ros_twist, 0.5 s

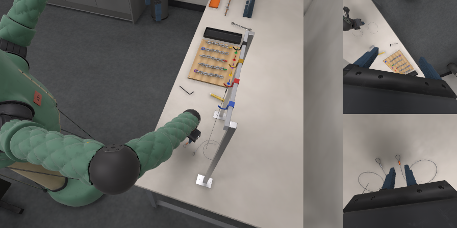R 754 -397 53, 0 0 -100, -42 91 0, 26. L 740 -25 565, 0 0 -100, 0 100 0, 110. Camera 481 -811 1079, 21 49 -85, 92 -40 0

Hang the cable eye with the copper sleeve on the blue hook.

right_twist: {linear: {x: 0.004, y: 0.002, z: -0.068}, angular: {x: 0.00, y: 0.00, z: 0.06}}
right_gripper: {position: 0.026}
left_twist: {linear: {x: 0.000, y: 0.000, z: 0.000}, angular: {x: 0.00, y: 0.00, z: 0.00}}
left_gripper: {position: 0.110}
